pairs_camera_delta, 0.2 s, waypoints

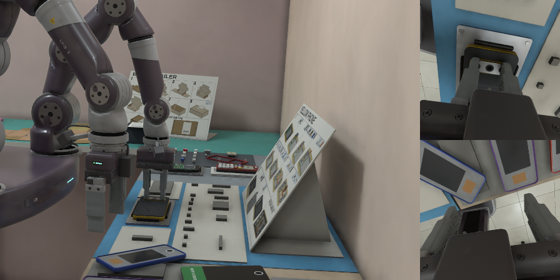R -186 136 1008, -5 98 19, -18 18 -97, 94. L -145 142 1474, -5 98 19, 100 5 -1, 31. Base. Camera 455, 5 -98 -19

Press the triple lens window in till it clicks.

R: position x=+1 y=+0 z=+0 rotation rx=+0.0 ry=+0.0 rz=+0.0 | L: position x=+1 y=-7 z=-2 rotation rx=-0.1 ry=+0.0 rz=+0.1 | base forward=+0 left=+0 turn_left=+0.0
